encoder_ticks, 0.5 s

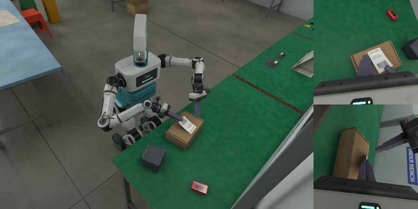R joints 66 44 -58 123 -135 56 -40, 552 -34 938, 71 58 -41, 44 10 89, 0. L joints 106 24 -84 77 -89 80 56, 611 59 964, 40 -24 -89, -4 -97 24, 0. Torso joints 202. Base. Camera 1097 -789 2004, -51 48 -71, 66 75 4
2798,2552,1384,3449,517,2684,1594,0,3258,2318,1089,2922,1036,2957,2679,0,202,0,0,2048

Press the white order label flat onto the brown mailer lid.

2767,2571,1361,3470,472,2657,1617,0,3221,2214,1066,2846,997,2908,2706,0,202,0,0,2048
